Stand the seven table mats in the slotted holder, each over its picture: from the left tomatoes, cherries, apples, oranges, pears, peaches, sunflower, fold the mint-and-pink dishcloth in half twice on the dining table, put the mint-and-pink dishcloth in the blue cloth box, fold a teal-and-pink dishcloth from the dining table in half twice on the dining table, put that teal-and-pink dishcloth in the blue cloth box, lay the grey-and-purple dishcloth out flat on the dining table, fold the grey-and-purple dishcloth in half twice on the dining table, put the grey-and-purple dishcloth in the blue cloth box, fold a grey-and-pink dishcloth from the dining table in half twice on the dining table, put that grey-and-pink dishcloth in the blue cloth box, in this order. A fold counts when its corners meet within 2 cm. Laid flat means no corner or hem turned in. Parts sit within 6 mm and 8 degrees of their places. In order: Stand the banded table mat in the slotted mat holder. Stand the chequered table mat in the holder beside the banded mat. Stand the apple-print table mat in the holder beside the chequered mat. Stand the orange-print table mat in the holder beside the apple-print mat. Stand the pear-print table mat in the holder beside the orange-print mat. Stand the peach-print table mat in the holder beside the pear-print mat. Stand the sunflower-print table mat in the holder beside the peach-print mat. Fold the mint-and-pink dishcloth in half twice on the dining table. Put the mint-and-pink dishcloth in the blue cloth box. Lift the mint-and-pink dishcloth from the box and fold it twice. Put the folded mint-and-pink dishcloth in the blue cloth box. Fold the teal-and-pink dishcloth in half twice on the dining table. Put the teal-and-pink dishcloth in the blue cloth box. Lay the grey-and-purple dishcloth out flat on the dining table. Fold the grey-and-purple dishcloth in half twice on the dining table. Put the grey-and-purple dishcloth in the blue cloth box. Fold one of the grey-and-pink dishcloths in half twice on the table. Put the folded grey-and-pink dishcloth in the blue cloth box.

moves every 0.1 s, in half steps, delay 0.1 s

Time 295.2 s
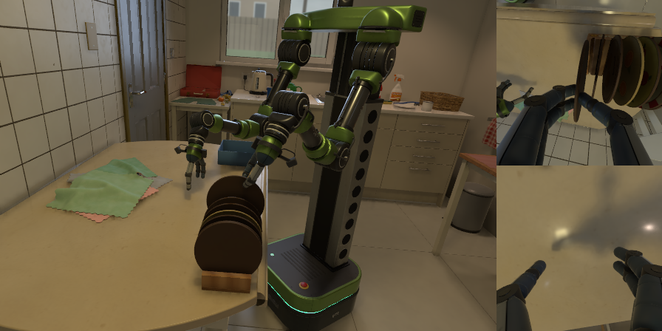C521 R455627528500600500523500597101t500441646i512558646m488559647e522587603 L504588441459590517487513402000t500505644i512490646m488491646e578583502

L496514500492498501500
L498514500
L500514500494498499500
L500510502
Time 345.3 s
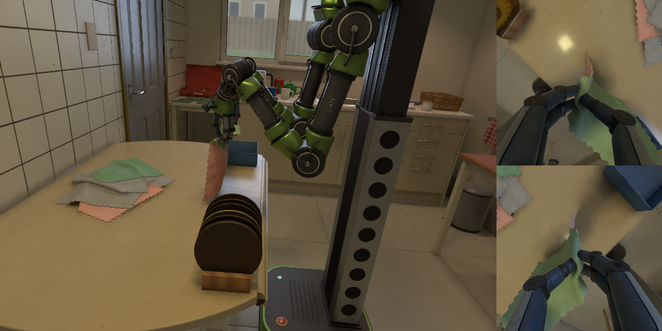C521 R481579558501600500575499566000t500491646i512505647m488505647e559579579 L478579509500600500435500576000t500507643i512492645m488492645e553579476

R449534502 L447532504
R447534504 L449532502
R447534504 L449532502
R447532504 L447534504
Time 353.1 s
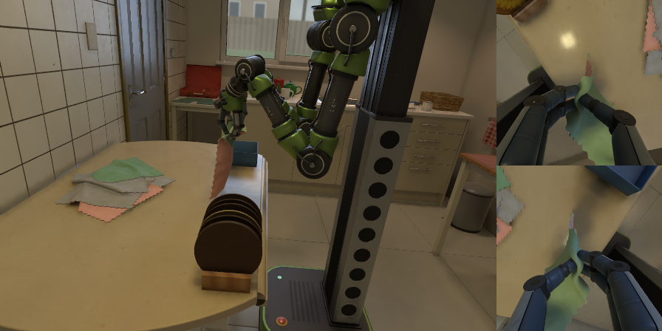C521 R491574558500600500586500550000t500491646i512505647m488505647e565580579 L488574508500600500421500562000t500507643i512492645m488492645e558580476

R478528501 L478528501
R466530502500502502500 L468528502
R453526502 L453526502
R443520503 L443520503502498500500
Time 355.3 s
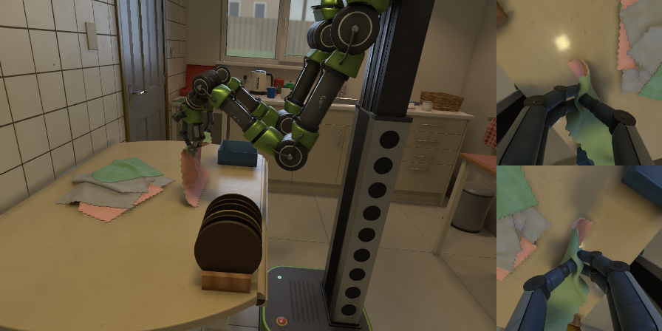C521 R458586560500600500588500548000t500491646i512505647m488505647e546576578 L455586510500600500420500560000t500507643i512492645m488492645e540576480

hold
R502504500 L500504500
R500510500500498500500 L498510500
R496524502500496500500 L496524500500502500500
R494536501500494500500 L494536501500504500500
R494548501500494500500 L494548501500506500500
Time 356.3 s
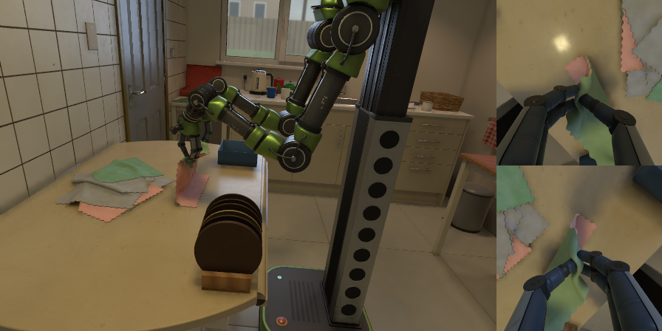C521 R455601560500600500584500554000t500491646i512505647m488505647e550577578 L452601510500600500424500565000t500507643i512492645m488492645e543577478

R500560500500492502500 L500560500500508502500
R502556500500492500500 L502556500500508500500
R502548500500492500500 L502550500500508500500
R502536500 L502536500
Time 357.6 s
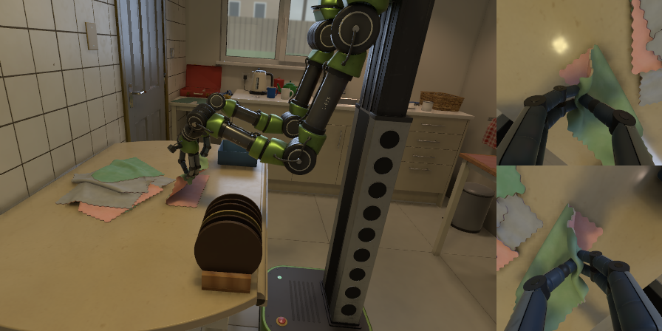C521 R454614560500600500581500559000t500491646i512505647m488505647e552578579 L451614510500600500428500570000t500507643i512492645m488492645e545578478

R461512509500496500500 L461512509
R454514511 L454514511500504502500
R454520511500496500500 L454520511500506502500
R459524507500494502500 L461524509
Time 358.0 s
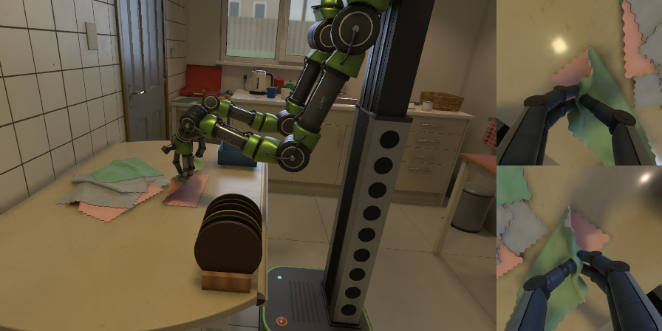C521 R447616562500600500580500560000t500491646i512505647m488505647e546576579 L444616512500600500429500571000t500507643i512492645m488492645e538576479

R471528507500494502500 L471528507502506500500
R485532504500494502500 L486532502502506500500
R500534502500494500500 L498534500500506502500
R508534499500494500500 L508534499500506502500
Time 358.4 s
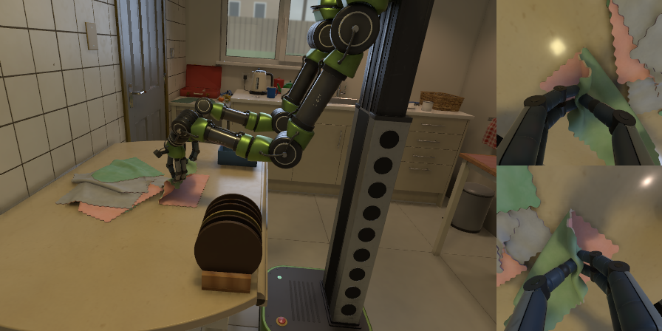C521 R442621563500600500577500563000t500491646i512505647m488505647e542575579 L439621513500600500432500573000t500507643i512492645m488492645e535574480

R514530500 L514532500
R516526500500496502500 L518526500500504500500
R518522498 L520522498
R522520499 L522518499
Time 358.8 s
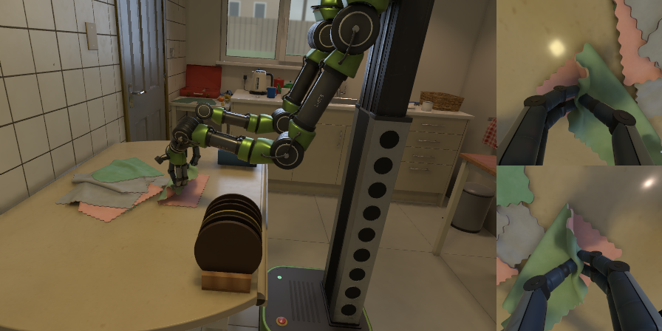C521 R444626563500600500576500565000t500491646i512505647m488505647e545575580 L441627513500600500434500575000t500507643i512492645m488492645e537575479

R524518499 L522518499
R524516499 L522516499
R522514499 L522514499
R520512498 L520512498
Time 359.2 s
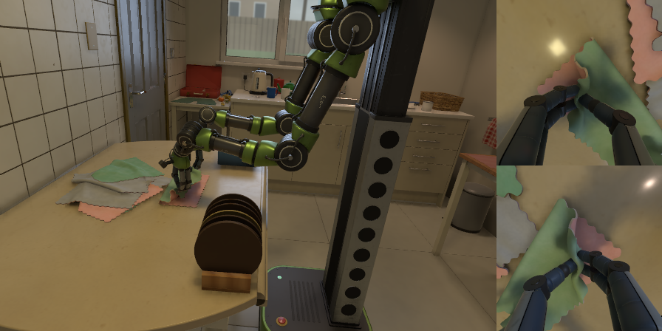C521 R449630563499600500575501566000t500491646i512505647m488505647e549577580 L445630513500600500434500575000t500507643i512492645m488492645e541576479

R514508498 L516508500
R510506499 L510504499
L506502499
R504500500
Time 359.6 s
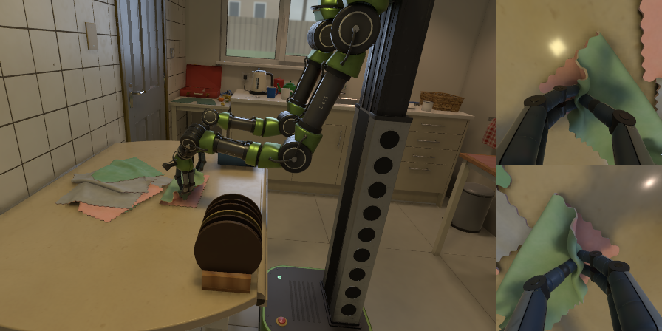C521 R450632562499600500575501566000t500491646i512505647m488505647e550577580 L447632513500600500434500575000t500507643i512492645m488492645e543577478

hold
hold
R502500500 L502502500
R502502498 L504504500
R502508498 L504508500
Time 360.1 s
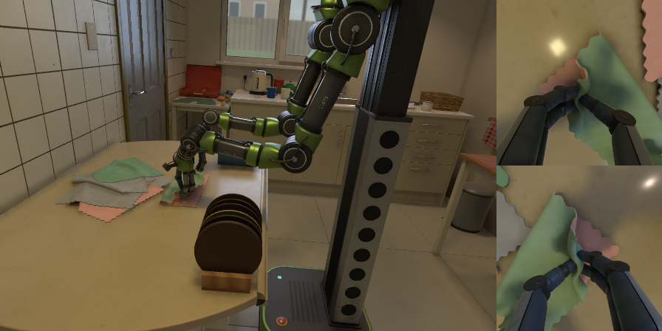C521 R450632562499600500575501566000t500491646i512505647m488505647e551577580 L447632513500600500434500575000t500507643i512492645m488492645e543577478

R502512498 L504512500
R504514500 L506514501
R504516500 L506516501
R504514500 L504514498
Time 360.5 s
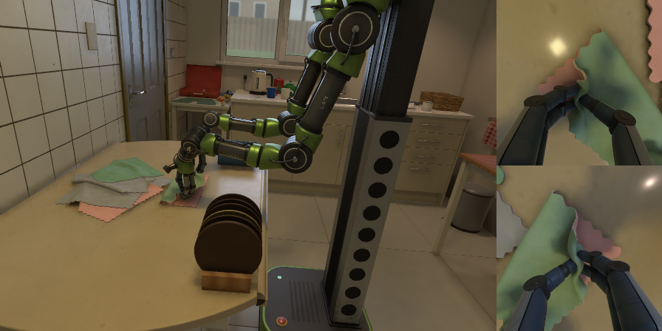C521 R451634562499600500575501566000t500491646i512505647m488505647e551577580 L448635513500600500434500575000t500507643i512492645m488492645e543577478

R502512498 L504512498
R502508498 L502508498
R500506500 L502506500
R502504500 L502504500
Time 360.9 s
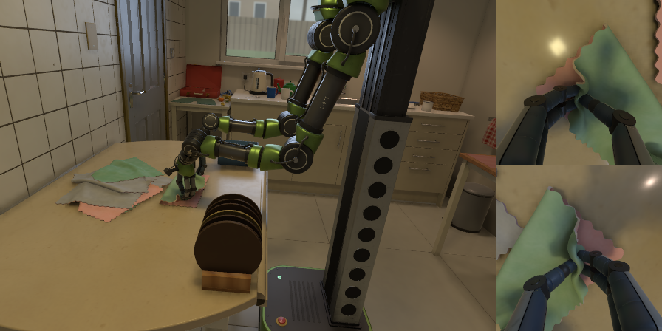C521 R451636562499600500575501566000t500491646i512505647m488505647e551577580 L448637513500600500434500575000t500507643i512492645m488492645e544577478

hold
hold
R502500500
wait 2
R504498500t500518490i500487493m500487493 L502500498t500495497i500505498m500504498
R506498503t500501497i500504498m500503498 L504500497t500508501i500492501m500492501
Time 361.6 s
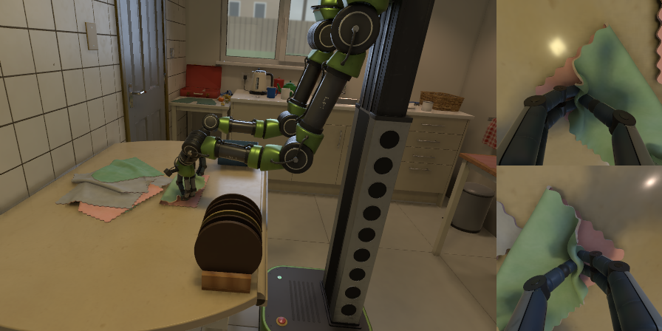C521 R451637562499600500575501566000t500491645i512506647m488506647e551577580 L448637512500600500434500575000t500507643i512492645m488492645e544577478

R507498505t500481500i500522500m500522500 L507500493t500523503i500479502m500478502
R507498507t500474500i500525500m500524500 L507498493t500527502i500475501m500475501
R507498507t500474501i500525501m500525500 L507498493t500521501m500480500
R509498505t500487500i500514500m500514500 L507498493i500490500m500490500
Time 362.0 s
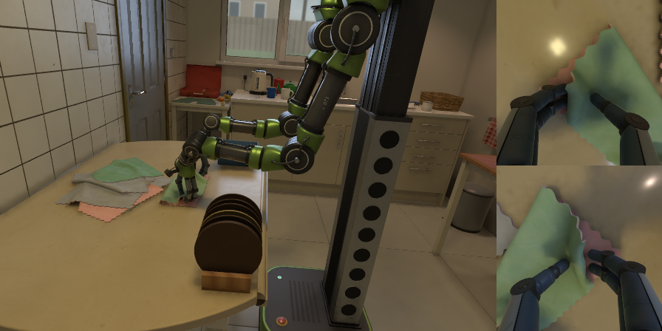C521 R452637563499600500575501566047t500466645i512531647m488530647e552578580 L449637511500600500434500575047t500533645i512469646m488468646e545578478

R509498505t500496500i500506500 L509498493
R509498505m500502500 L509498493
R507500505 L509498493i500499500
R507500505 L507500493
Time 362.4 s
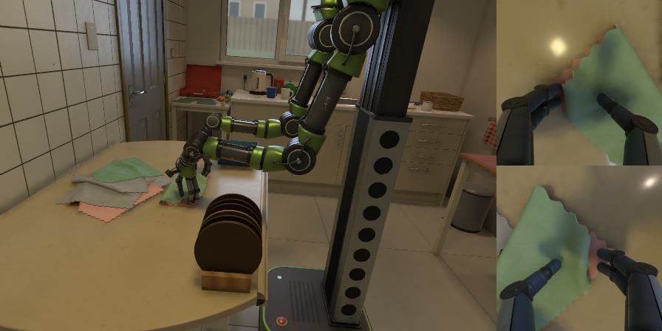C521 R453637564499600500575501566052t500465645i512534647m488534647e553578580 L450637510500600500434500575051t500535645i512467647m488466647e546578477

R507500505 L507500493
R509498505 L507500493
R509498505 L507498493
R507498505 L507498493
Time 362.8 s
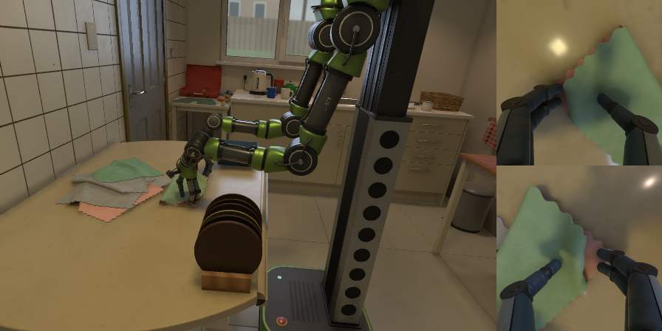C521 R454637565499600500575501566052t500465645i512534647m488534647e554578581 L451637509500600500434500575052t500535645i512466647m488466647e547578477

R507498505 L507498493
R507498505 L507498495
L506498497
hold
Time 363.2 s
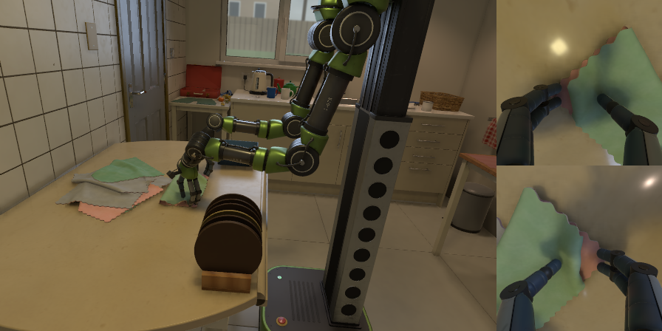C521 R455637566499600499575501566052t500465645i512534647m488534647e555579581 L452637508500600500434500575052t500535645i512466647m488466647e548579476

hold
hold
R502500500498500504500t500504500i500496500m500496500 L500500502504500502500t500496500i500504500m500505500
R500502500495500507500t500505500i500495500m500495500 L500500502507500505500t500495500i500505500
R498502498i500495500m500495500 L498502504i500505500m500505500
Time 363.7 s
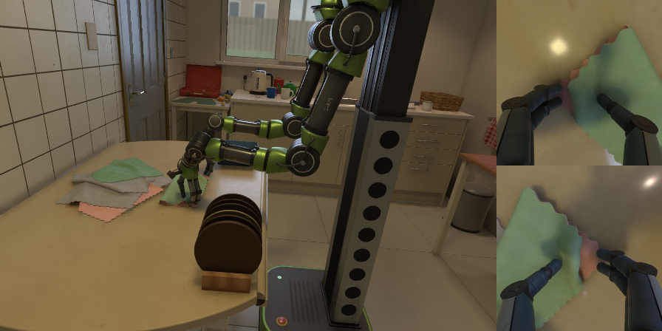C521 R455637566498600498575503566047t500467645i512531647m488531647e556579581 L452637508499600502434498575046t500533645i512469647m488469647e549579476

R497500496t500505500i500495500m500495500 L497500506t500495500i500505500m500506500
R495498493498500502500t500505500i500495500m500495500 L495500507t500495500i500505500m500506500
R493498493t500505500i500495500m500495500 L493498507500500502500t500495500i500505500m500506500
R493498493t500505500i500495500m500495500 L493498507t500495500i500505500m500506500
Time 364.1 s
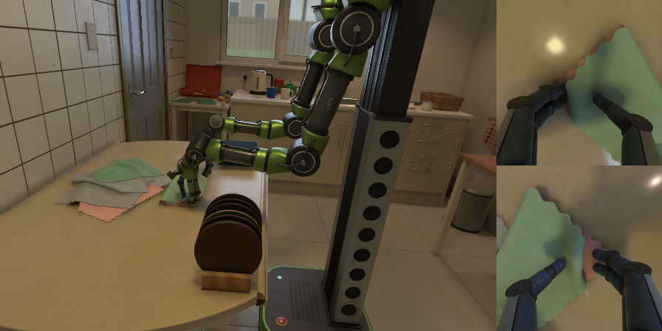C521 R454637565496600497575505566036t500473645i512526647m488526647e556579581 L451637509498600503434496575035t500527645i512474647m488475647e548579476

R495498493t500505500i500495500m500495500 L495498507t500495500i500505500m500506500
R497500494t500505500i500495500m500495500 L497500508t500495500i500505500m500506500
R497500494t500505500i500495500m500495500 L497500508t500495500i500505500m500506500
R495498493t500505500i500495500m500495500 L495500507t500495500i500505500m500506500
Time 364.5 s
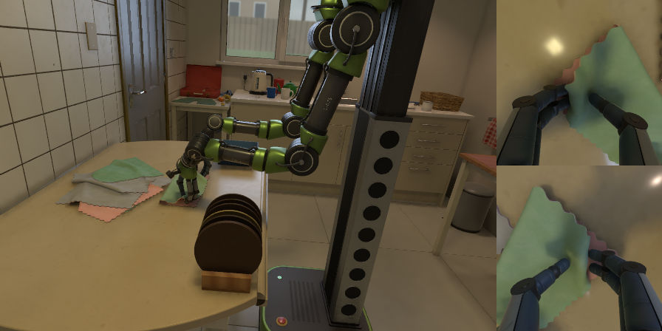C521 R453637564496600497575505566024t500479645i512520647m488520647e555579581 L450637511497600503434496575023t500521645i512480647m488482647e547578477

R495498493t500505500i500495500m500495500 L495498507t500495500i500505500m500506500
R495498493t500505500i500495500m500495500 L495498507t500495500i500505500m500506500
R495500495t500505500i500495500m500495500 L495498505t500496500i500505500m500506500
Rt500505500i500495500m500495500 Lt500496500i500505500m500506499
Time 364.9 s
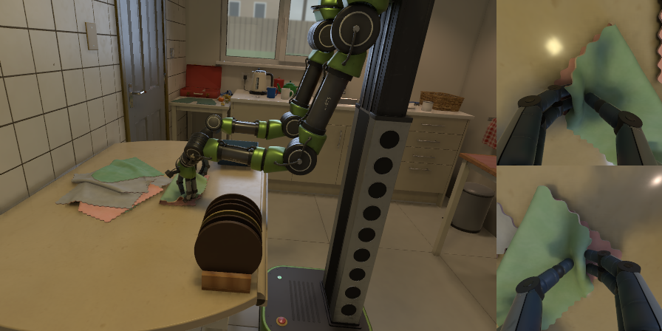C521 R452637563496600497575505566011t500486645i512514647m488514647e554578580 L448637512497600503434496575009t500514645i512486647m488490647e546578477

R500498498t500505500i500495500m500495500 Lt500496500i500505500m500506499
R502498498t500505500i500495500m500495500 Lt500496501i500505500m500506500
Rt500505500i500495500m500495500 Lt500495500i500506500m500505500
Rt500505500i500494500m500495500 Lt500494500i500506500m500506500
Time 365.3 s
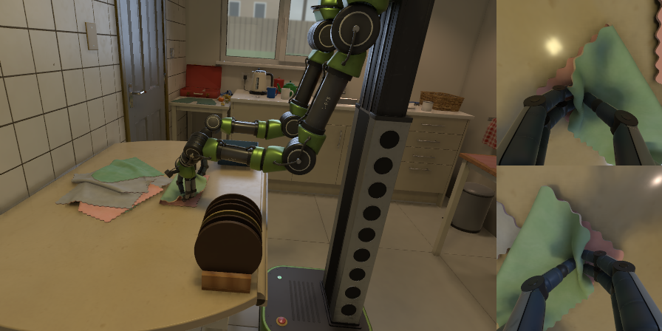C521 R451637563496600497575505566003t500490646i512510647m488509647e554578580 L448637512497600503434496575002t500512646i512491647m488494647e546578477

Rt500506500i500494500m500494500 L502500500t500493499i500506499m500506499
Rt500507499i500493499m500494499 Lt500498499i500506499
Rt500502499i500492499m500493499 Lt500496498i500504499m500504498
Rt500509496i500493497m500493497 Lt500488495i500507497m500510496
Rt500517492i500487494m500487494 Lt500480490i500513493m500515492
Rt500525487i500482490m500482491 Lt500475487i500517491m500520490
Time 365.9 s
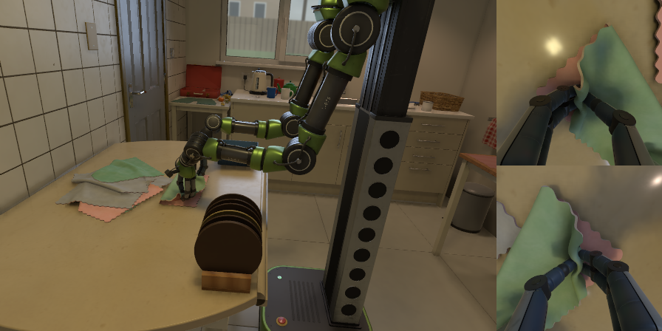C521 R452637563496600497575505566000t500490647i512507648m488506648e554578580 L448637512497600503434496575000t500511647i512495647m488496648e546578477

Rt500526486i500481490m500481490
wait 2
R502496500 L502496498
R502494500 L502494498
R502488500 L502488498
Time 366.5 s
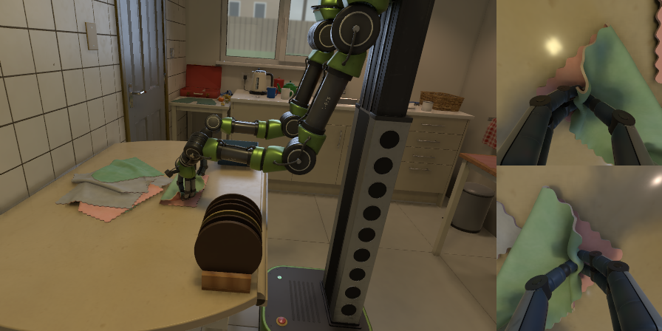C521 R452637563496600497575505566000t500492646i512506647m488506648e554578580 L448637512497600503434496575000t500510646i512496646m488496647e546578477

R504482500 L504482500
R504478500 L504476500
R504476500 L504476500
R504476498 L504476498
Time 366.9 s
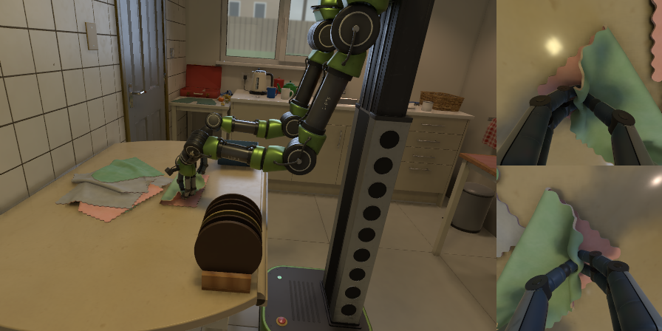C521 R452634563496600497575505566000t500492646i512506647m488506648e554578580 L449634512497600503434496575000t500509646i512496646m488496647e546578477

R504478498 L504478498
R502480498 L504482498
R502486500 L502486500
hold
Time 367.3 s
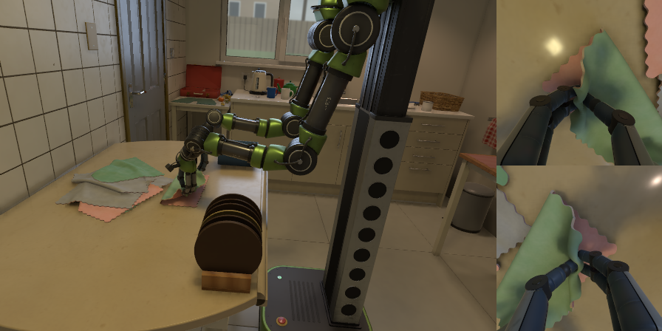C521 R452631563496600497575505566000t500492646i512506647m488506648e554578580 L449631512497600503434496575000t500509646i512496646m488496647e547578477

hold
hold
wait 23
R502498500502500496500 L502498500498500498500
R502498498507500495500 L502498500495500495500
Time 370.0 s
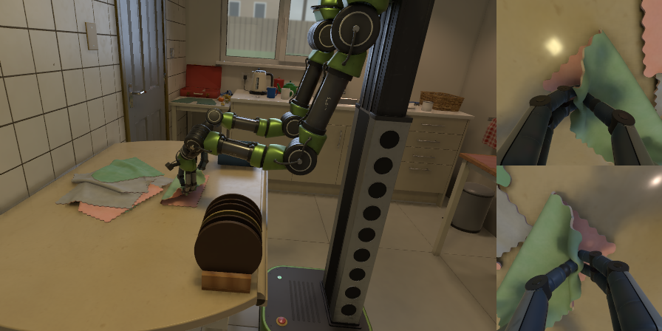C521 R452630563496600497575505566000t500492646i512506647m488506648e554578580 L449631512497600503434496575000t500509646i512496646m488496647e546578477

R500498498512500487500 L502498502487500488500
R500498496516500482500 L502498502482500486500
R500498496519500478500 L500496504478500481500
R501498494521500476500 L500498502476500481500
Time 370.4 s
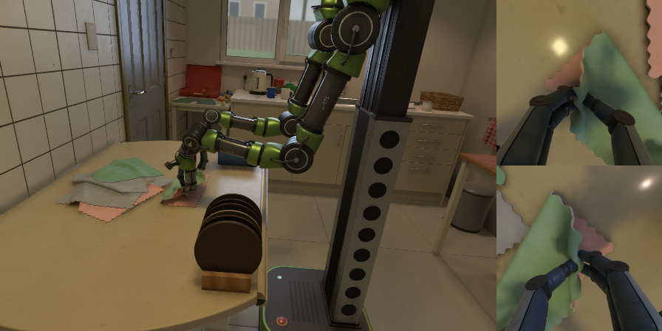C521 R452630563504600504575495566000t500492646i512506647m488506648e549577579 L449630513503600496434506575000t500509646i512496646m488496647e541576479

R501498494521500476500 L500496502476500479500
R500498496521500476500 L504498502476500479500
R500498496521500476500 L502498502476500479500
R500500496521500476500 L502500504476500479500
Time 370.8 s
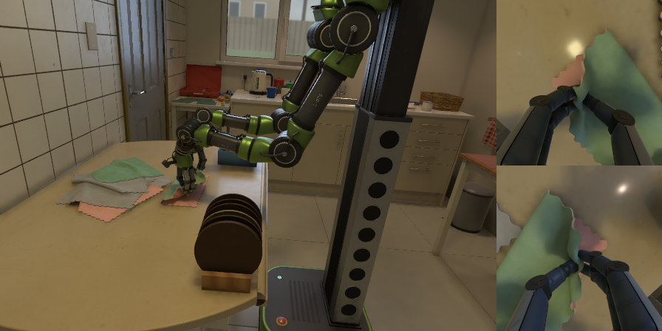C521 R452630562518597516573476564000t500492646i512506647m488506648e540573576 L449630513516597482436524573000t500509646i512496646m488496648e533573484

R498504496516500482500 L500504502482500484500
R498510498511500489500 L500508502489500491500
R498512500 L498512502
R496512500 L498512502
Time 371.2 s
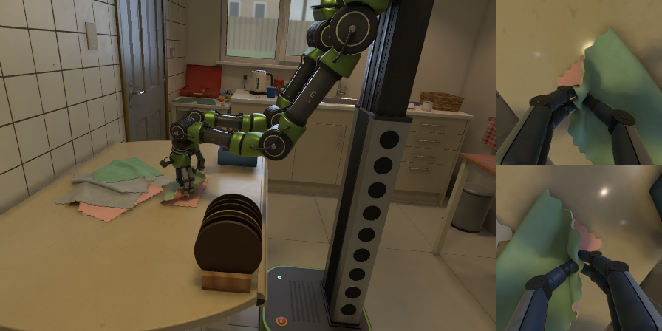C521 R452632562528593525570463561000t500493646i512506647m488506648e534571574 L449632513525593472439537570000t500509646i512496646m488496648e528570487

R494510497500500500500 L496510503
R493510495 L493510505
R491510495 L489510507
R489510495 L489508507
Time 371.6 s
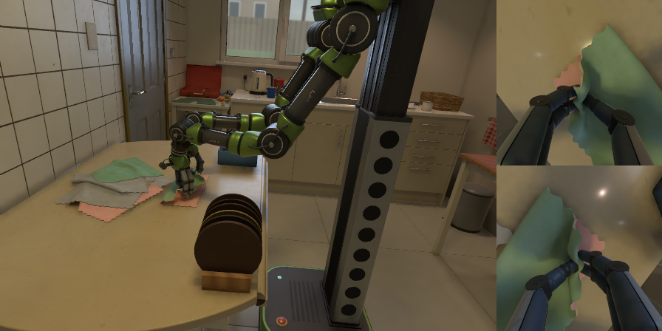C521 R451634561528593525570463561000t500493646i512506647m488506648e532570573 L448634514524593472439537570000t500509646i512496646m488496648e526569487

R491508495 L491508505
R493506493 L493508505
R495504495 L495506505
R497504496 L496502503
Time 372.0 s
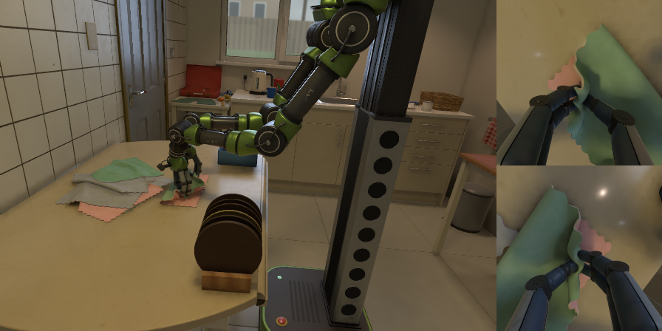C521 R449635560528593525570463561000t500493646i512506647m488506648e530568573 L446635515524593472439537570000t500509646i512496646m488496648e524568488

hold
R500500500 L500500500
L502500500
hold
hold
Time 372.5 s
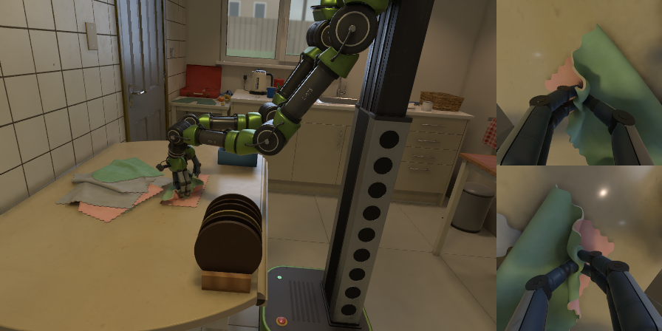C521 R448636560528593525570463561000t500493646i512506647m488506648e530568573 L446636515524593472439537570000t500509646i512496646m488496648e524568488

hold
R506498503t500522487 L504498497i500515492m500518490
R507498505t500513492i500491494m500490494 L507498493t500487492i500507495m500509494
R509498507t500495498i500507498m500507498 L509498491t500504498i500491499m500492498
R509496505t500482500i500519499m500518499 L509496491t500517500i500480500m500480499
R509494505t500479501i500520500m500520500 L509494493t500519501i500478501m500478500
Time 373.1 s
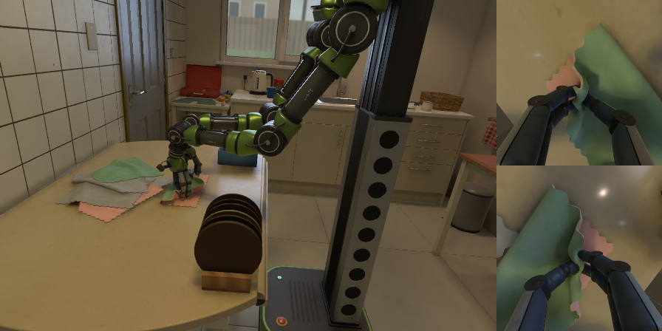C521 R449635561528593524570463561001t500491644i512509646m488509646e531569573 L446636514524593472439537570001t500510644i512492645m488493646e525568488

R509494505i500516501 L509494493t500516501i500484501
R509496507t500493500i500507500m500507500 L509494493t500506500i500493500m500492500
R509496507t500499500i500502500 L509496493t500503500m500498500
R509496505 L507496493
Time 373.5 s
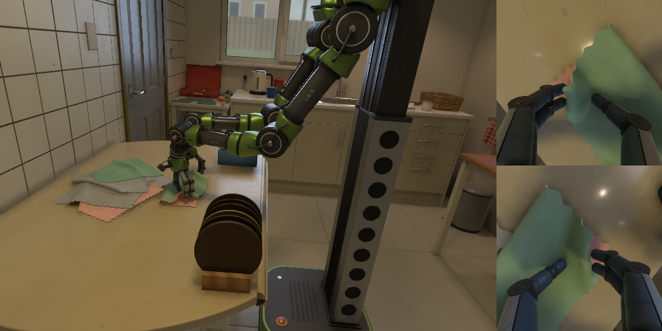C521 R450635562528593524570463561037t500472645i512526646m488526647e533570574 L448635513524593472439537570037t500527645i512474646m488473646e526569487

R507494505 L507496493
R507496505 L507496495t500497500i500502500m500502500
R506496503 Lt500491498i500506499m500506499
Lt500486496i500510498m500510498
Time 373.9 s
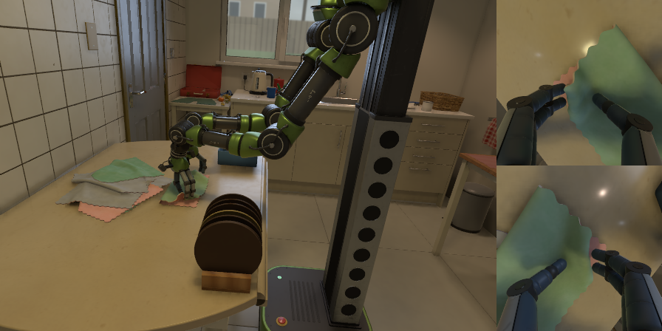C521 R451634563528593524570463561037t500473645i512526646m488526647e534570574 L448634512524593472439537570035t500527645i512474646m488474646e527570486

L502498498t500502500i500499500m500499500
Lt500507502i500496501
hold
R502498500 Li500497501
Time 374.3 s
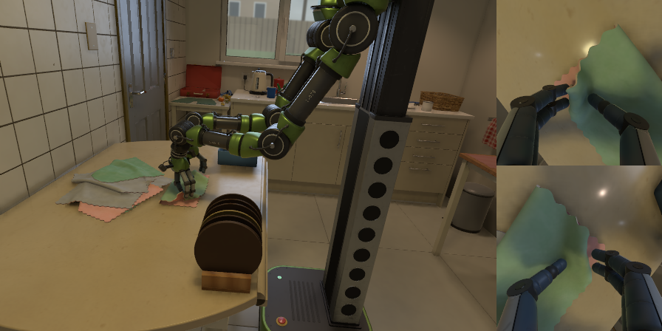C521 R452634563528593525570463561036t500473645i512526646m488526647e534570574 L449634512524593472439537570032t500525645i512476646m488476646e527570486

hold
hold
R500500500t500505500i500496500m500495500 L500498502t500495500i500505500m500504500
R498500498 L500500504
R497502496t500505500i500496500m500495500 L497500506t500495500i500505500
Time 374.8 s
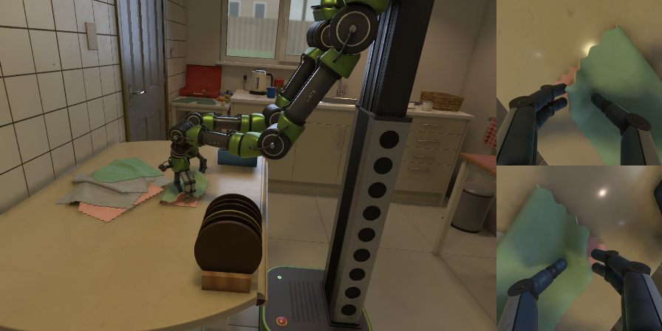C521 R451634563528593525570463561029t500477645i512523646m488522647e534570574 L448635512524593472439537570028t500523645i512478647m488478646e527570486

R495502493t500505500i500496500m500495500 L497502506t500495500i500505500m500504500
R495502493t500505500i500496500m500495500 L495502507t500495500i500505500m500504500
R495502493t500505500i500496500m500495500 L495502507t500495500i500505500
R495502493t500505500i500496500m500495500 L495502507t500495500i500505500m500504500
